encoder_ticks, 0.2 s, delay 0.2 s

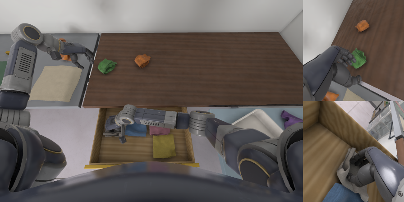R joints -12 33 -76 70 40 -48 -15, 271 203 694, 0 -5 -100, -1 100 -5, 30, tips 16 29 123, 21 73 125, 4 75 125, -13 75 122, -28 77 110. L joints 59 62 -60 70 79 -78 -46, 560 342 922, 0 -1 -100, -70 71 -1, 41, tips 15 -19 125, 21 -74 125, 4 -75 125, -13 -75 121, -28 -77 109. Torso joints 572. Base. Head 0 63. Camera 96 2 1413, 45 0 -89, 0 -100 0
1917,2418,1189,2850,2507,1507,1873,30,16,29,123,21,73,125,4,75,125,-13,75,122,-28,77,110,2716,2752,1366,2846,2946,1155,1526,41,15,-19,125,21,-74,125,4,-75,125,-13,-75,121,-28,-77,109,572,0,0,2048,2049,2766

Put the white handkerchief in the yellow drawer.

1923,2415,1187,2855,2505,1505,1871,56,15,10,124,21,83,125,4,83,125,-13,84,122,-28,85,110,2716,2752,1366,2846,2946,1155,1526,40,15,-19,125,21,-75,125,4,-75,125,-13,-75,121,-28,-76,109,572,0,0,2048,2048,2766
